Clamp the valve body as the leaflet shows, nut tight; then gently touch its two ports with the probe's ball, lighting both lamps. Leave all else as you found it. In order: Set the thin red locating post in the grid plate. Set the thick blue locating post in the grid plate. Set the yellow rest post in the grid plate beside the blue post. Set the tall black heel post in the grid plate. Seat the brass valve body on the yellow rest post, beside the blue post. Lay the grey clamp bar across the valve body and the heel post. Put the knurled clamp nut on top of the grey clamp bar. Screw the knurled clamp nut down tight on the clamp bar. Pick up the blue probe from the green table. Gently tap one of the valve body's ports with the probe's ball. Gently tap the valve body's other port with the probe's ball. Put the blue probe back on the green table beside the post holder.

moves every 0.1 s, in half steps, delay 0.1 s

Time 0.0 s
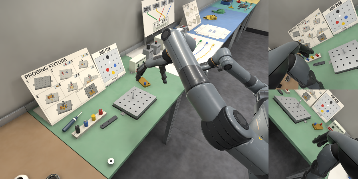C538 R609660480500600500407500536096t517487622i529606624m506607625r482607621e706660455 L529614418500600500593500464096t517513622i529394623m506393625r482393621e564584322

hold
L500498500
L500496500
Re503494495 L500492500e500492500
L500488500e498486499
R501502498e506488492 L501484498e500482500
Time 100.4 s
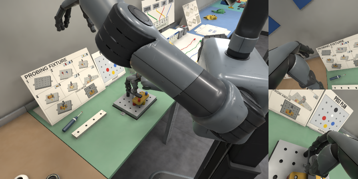C538 R506668460498600499443500582042t517517623i526576625m506576625r487540566e609645436 L452559419500600500598500478096t517513622i529394623m506393625r482393621e500529329

R509500503500464500500
R507500503500464500500
R505500504500464500500
R504500502500462500500
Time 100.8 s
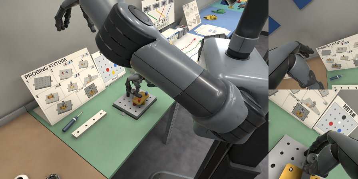C538 R509668461501600500424501565042t517517623i526576625m506576625r487540566e615642442 L452559419500600500598500478096t517513622i529394623m506393625r482393621e500529329

R503500501500466500500
R503498501498474501500
R501498502498484501500e511486521
R500500500
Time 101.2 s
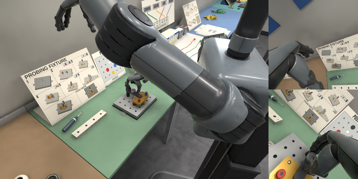C538 R509668461501600500410501544042t517517623i526576625m506576625r487540566e619638448 L452559419500600500598500478096t517513622i529394623m506393625r482393621e500529329

hold
hold
hold
R501500502501500502500t500504500i499495500m500495500
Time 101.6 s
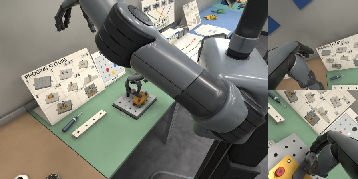C538 R509668461500600500409501541042t517517623i526576625m506576625r487540566e620637450 L452559419500600500598500478096t517513622i529394623m506393625r482393621e500529329

hold
Rt500504500i499494500m500495500
Rt500504500i499494500m500495500
Rt500504500i499494500m500495500
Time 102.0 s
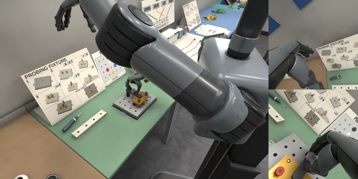C538 R509668461500600500409500541033t517521623i526570625m506571625r487540566e620637449 L452559419500600500598500478096t517513622i529394623m506393625r482393621e500529329

Rt500504500i499494500m500495500
Rt500504500i500499500m500495500
R500500500500502500500t500499500m500495500
R500500500500512500500m500495500
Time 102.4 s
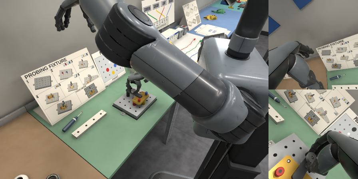C538 R509668461500600500409500541025t517524624i525566625m506564625r487540566e620637449 L452559419500600500598500478096t517513622i529394623m506393625r482393621e500529329

R502500499500522500500t500507499i499494499m500498499
R502500499500532500500t501519496i499489497m500494497r500500497
R502500499500538500500t503526492i499485495m500489494
R502500499502542499500t504526492i499485495r500500497
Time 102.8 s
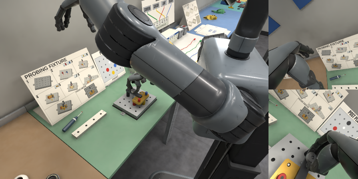C538 R509668461500600500416500555022t516525624i525565625m506563625r487540566e618639445 L452559419500600500598500478096t517513622i529394623m506393625r482393621e500529329

R502500499502542499500t504519495i499488497m500491496r500500497
R502500499500542500500t506521493i499487496m500489495r500500497
R503500501500542500500t507524492i499486495m500487494r500500497
R506500501500542500500t508527491i499486495m500485494r500500497e468514476
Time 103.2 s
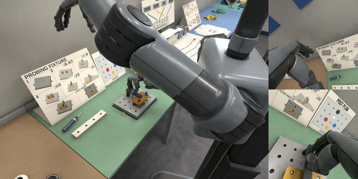C538 R509668461499600500440499580021t513526623i525563625m506564625r487541561e612644437 L452559419500600500598500478096t517513622i529394623m506393625r482393621e500529329

R504500500499538498500t509527491
R504500500501524497500m500485493r500501498
Rt510527491r500501498
R506500501500502500500
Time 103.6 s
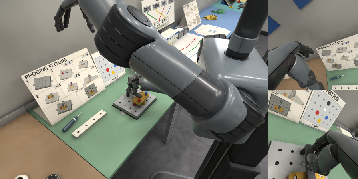C538 R509668461500600501458499591020t512527623i525563625m506564625r487541558e606646432 L451559419500600500598500478096t517513622i529394623m506393625r482393621e500530329

hold
Rt511527491r500501499
R502500499500500500500
hold
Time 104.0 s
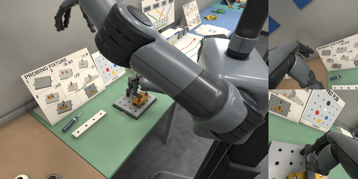C538 R509668461499600500457499590021t513526623i525563625m506564625r487542557e606646432 L452559419500600500598500478096t517513622i529394623m506393625r482393621e500530329

hold
hold
R500500500500500500500t511528490i499486495
hold
hold
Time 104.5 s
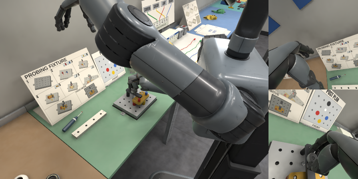C538 R509668461499600500457499590021t514526623i525563625m506564625r486542556e607646432 L452559419500600500598500478096t517513622i529394623m506393625r482393621e500530329

hold
Rt511526491m500486494
R503500501499496498500t505513497i499494498m500493497
R506500501501486497500t499500500i500501500m500499500
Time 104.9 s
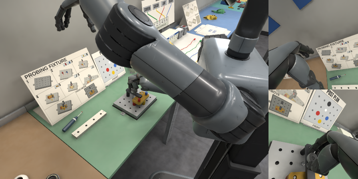C538 R509668461499600500455499589021t515526623i525563625m506564624r486542556e607646433 L452559419500600500598500478096t517513622i529394623m506393625r482393621e500530329

R506500501502482499500t500499500m500501500
R506500501500480500500t500498500i500501500m500502500
R503500501500482500500t500498500i500501500m500502500
R503496501500486500500t500497500i500502500m500503500
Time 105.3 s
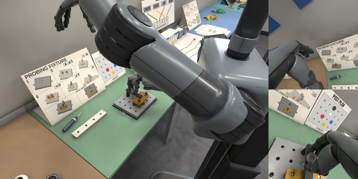C538 R509668461500600500443500582026t515524623i525566625m506566625r486542556e610645435 L452559419500600500598500478096t517513622i529394623m506393625r482393621e500530329

R500480500500492500500t501493500i501510500m500509500r500499504
R495464496500496500500t501499500i501505499m500503500r500499505
R464470478500494500500t502497500i501507499m500505500r500498506
R431488459500490500500i500502500r500499505
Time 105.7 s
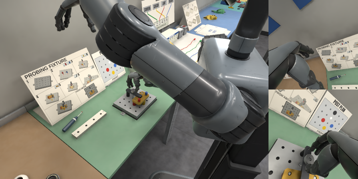C538 R509664461500600501439499579037t515519623i526573625m506572625r487542560e610645437 L452559419500600500598500478096t517513622i529394623m506393625r482393621e500530329

R409504447500486500500r500499505
R401514442500484500500e413508506
R399518439498484501500e413504501
R402518440498484501500r500500501e415498500
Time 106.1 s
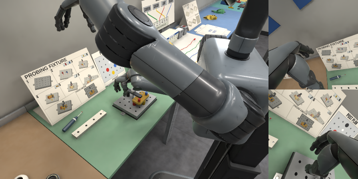C538 R489665449500600501430500572040t517518623i526575625m506575625r487540566e593647438 L452559419500600500598500478096t517513622i529394623m506393625r482393621e500530329

R401518438498484501500e412488514
R399518439500484500500e412482514
R400520441499484503500t500501500e413478509
R399520439499484503500e411472510
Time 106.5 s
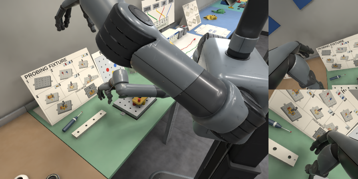C538 R467669436501600501422500563040t517518623i526575625m506575625r487540567e573645440 L452559419500600500598500478096t517513622i529394623m506393625r482393621e500529329

R401520438498484501500e409466506
R399518439498484501500e407458500
R401518438498484501500e408448497
R404518440499484503500e409440495
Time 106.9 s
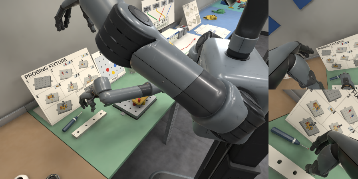C538 R445673423501600501416500554039t517519623i526575625m506575625r487540567e553638440 L452559419500600500598500478096t517513622i529394623m506393625r482393621e500530329

R414516448499486503500e421442484
R424514456497488502500e435452466
R442510466497490502500e454464461
R458508472499492503500
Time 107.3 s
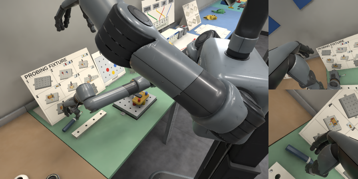C538 R427677412501600501411501545039t517519623i526575625m506575625r487540567e535625436 L452559419500600500598500478096t517513622i529394623m506393625r482393621e500530329

R479504485
hold
R501500502498500501500
hold
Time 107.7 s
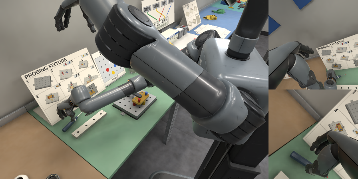C538 R423677410500600501410500543039t517519623i526575625m506575625r487540567e531621430 L452559419500600500598500478096t517513622i529394623m506393625r482393621e500529329

R500504500t500502500i500497500m500497500
R500524500t500503500i500498500
R501542502498498501500t501511498i500494499m500494498r500500498
R501546502t500501500i500498500m500498500r500501500
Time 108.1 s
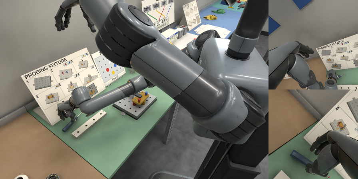C538 R423679410500600500410500543036t517520623i526573625m506572625r487540567e531622430 L452559419500600500598500478096t517513622i529394623m506393625r482393621e500529329

R500540500t500506499i500495499m500496499r500500499
R500528500t500498501i500499500m500499501r500500501
R500516500t500504501i499494501m500494501
R502508499t500508501i499490501m500490501
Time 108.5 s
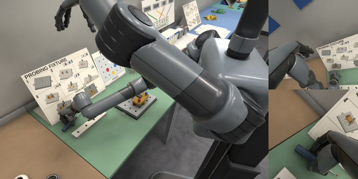C538 R423688410500600500409500542026t517526623i525569624m506568624r487540566e531622427 L452559419500600500598500478096t517513622i529394623m506393625r482393621e500530329

Rt500504499i500498499m500498499
R501506502499500498500t501516495i499493497m500493496r500500498
Rt503525491i499489496m500488494r500500497
Rt503527490i499487496m500486495
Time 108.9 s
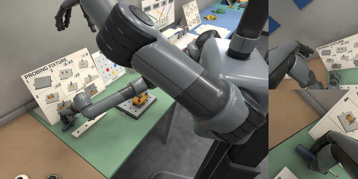C538 R424688410500600499409500542018t517529623i525564624m506564624r487540566e531622427 L452559419500600500598500478096t517513622i529394623m506393625r482393621e500529329

R500504500m500487495r500500497
Rr500500497
R500500500r500500497
R503484501r500500497
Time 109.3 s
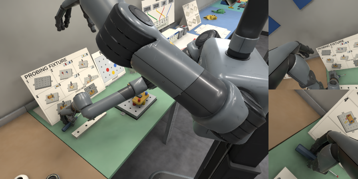C538 R423688410500600499409500542016t517531623i525563624m506563624r487540562e531622427 L452559419500600500598500478096t517513622i529394623m506393625r482393621e500530329

R509466506498504501500
R538458526494520506500r500501497e540532558
R571458547489534512500e568550580
R594458561486544516500e591558575
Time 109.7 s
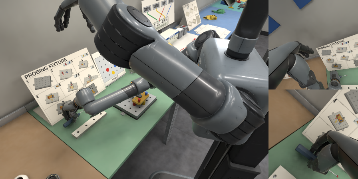C538 R429682413496600496414499551016t517531623i525563624m506563624r487541558e535625433 L451559418500600500598500478096t517513622i529394623m506393625r482393621e500530329

R604456569485550517500r500501499e602554558
R606456570483552518500
R604456566484552515500
R606456565484552515500
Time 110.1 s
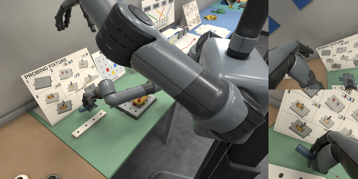C538 R450672427480597488438497578016t517531623i525563624m506563624r487542557e556637447 L452559419500600500598500478096t517513622i529394623m506393625r482393621e500529329

R607456567485552517500
R607458567489552519500e598520504
R606458565495554522500e593514500
R607458562500554522500e591510494
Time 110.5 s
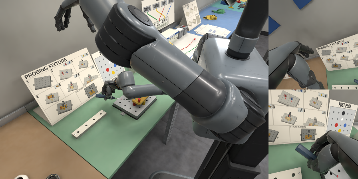C538 R472662441461592489472499596016t517531623i525563624m506563624r487542557e578643449 L452559419500600500598500478096t517513622i529394623m506393625r482393621e500529329

R607458562502552522500
R606458561503552524500
R606458561503552524500
R599460558502550522500e571492481
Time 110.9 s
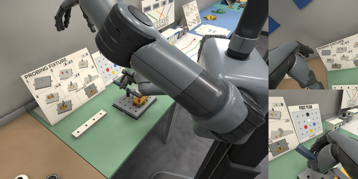C538 R495653455445583508511497599016t517531623i525563624m506563624r487542557e598644446 L452559419500600500598500478096t517513622i529394623m506393625r482393621e500530329

R588464553501546521500e560490483
R565484539500534514500
R540506525501522509500
R519512511502512503500
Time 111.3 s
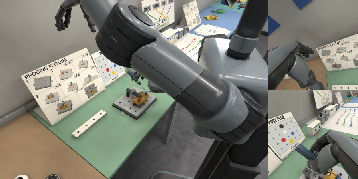C538 R511647465439575525538501592016t517531623i525563624m506563624r487542557e612642442 L452559419500600500598500478096t517513622i529394623m506393625r482393621e500529329

R508506505501506502500
R503502501
hold
hold
R507510503
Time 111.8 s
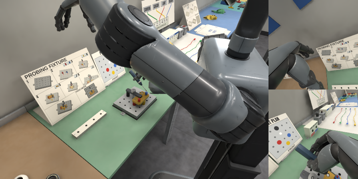C538 R513649467439574528542501591016t517531623i525563624m506563624r487542557e615642441 L452559419500600500598500478096t517513622i529394623m506393625r482393621e500529329

R512518507
R510518505
R504512502
R498510501
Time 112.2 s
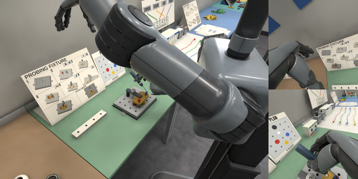C538 R514651468439574528542501591016t517531623i525563624m506563624r487542557e618641441 L452559419500600500598500478096t517513622i529394623m506393625r482393621e500529329

R496508500
R496508500
R496508500
hold
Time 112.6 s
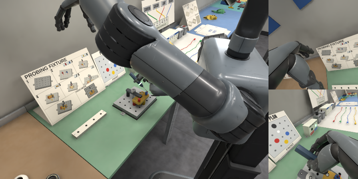C538 R514653468439574528542501591016t517531623i525563624m506562624r487542557e618641440 L452559419500600500598500478096t517513622i529394623m506393625r482393621e500529329

hold
R503496498
R506488498
R506482498e500498507
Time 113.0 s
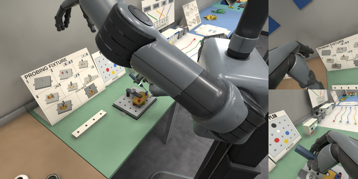C538 R513654468439574528542501591016t517531623i525563624m506562624r487542557e618641440 L452559419500600500598500478096t517513622i529394623m506393625r482393621e500529329

R501478494
R485476481
R470478465e454524473
R458488446e441528452
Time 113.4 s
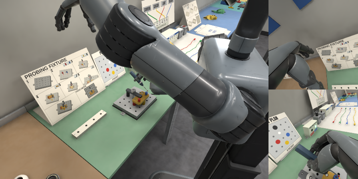C538 R513649466439574528542501591016t516531623i525563624m506563624r487542557e616642441 L452559419500600500598500478096t517513622i529394623m506393625r482393621e500530329

R452498436
R460506445
R473510462
R489508483
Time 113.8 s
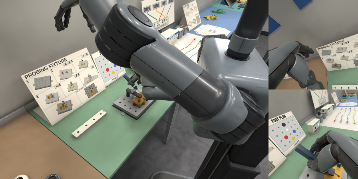C538 R505648455439574528542501591016t516531623i525563624m506563624r487542557e604647432 L452559419500600500598500478096t517513622i529394623m506393625r482393621e500530329

hold
hold
R500500500
hold
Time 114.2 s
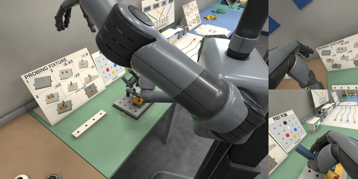C538 R503650452439574528542501591016t516531623i525563624m506563624r487542557e602647431 L452559419500600500598500478096t517513622i529394623m506393625r482393621e500530329

R498510501
R497518502
R498518501
R500514500
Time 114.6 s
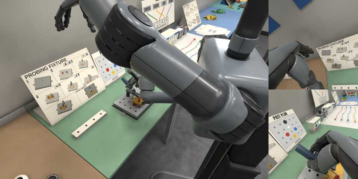C538 R502651452439574528542501591016t516531623i525563624m506563624r487542557e602647431 L452559419500600500598500478096t517513622i529394623m506393625r482393621e500530329

R500510500
R496508500
R496508500
R497508502
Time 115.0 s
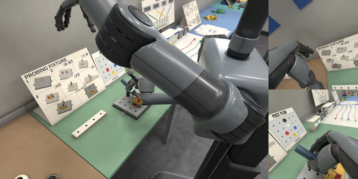C538 R502654452439574528542501591016t516531623i525563624m506562624r487542557e603647431 L452559419500600500598500478096t517513622i529394623m506393625r482393621e500530329

hold
R498502501
R502496499
R505488497
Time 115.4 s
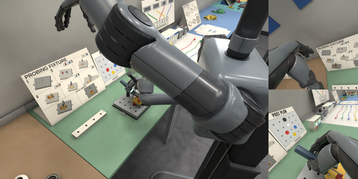C538 R501655453439574528542501591015t516531623i525563624m506562624r487542557e603647431 L452559419500600500598500478096t517513622i529394623m506393625r482393621e500530329

R505482497
R503480498
R502486499
hold
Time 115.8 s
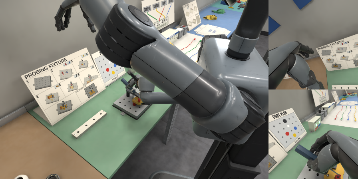C538 R502652452439574528542501591016t516531623i525563624m506563624r487542557e603647431 L452559419500600500598500478096t517513622i529394623m506393625r482393621e500530329

hold
hold
R479494490498488494500e480500513
R455492479500474488500
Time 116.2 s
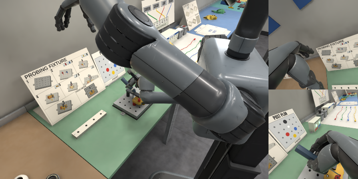C538 R502652452439575527541501591016t516531623i525563624m506563624r487542557e602647431 L452559419500600500598500478096t517513622i529394623m506393625r482393621e500530329

R428510465500460481500
R407532455500448474500
R397542450498442471500
R394542449498440471500e421494525
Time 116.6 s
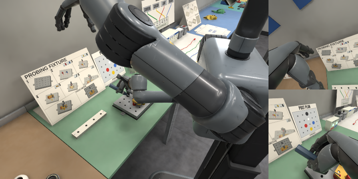C538 R485656443446584508510496599016t516531623i525563624m506563624r487542557e592648435 L452559419500600500598500478096t517513622i529394623m506393625r482393621e500529329

R393542448499440472500e415488526
R393542448500440474500e411482521
R393542445505440475500
R392544443514440477500
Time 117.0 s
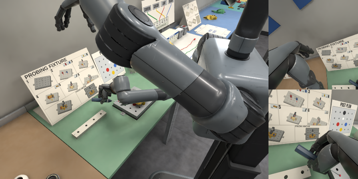C538 R462665431466594489466499594015t516531623i525563624m506563624r487542557e573645439 L452559419500600500598500478096t517513622i529394623m506393625r482393621e500530329

R394544442518440479500
R393544440518438479500e398450497
R395542439516440480500e390432499
R401542442517444482500e390420492
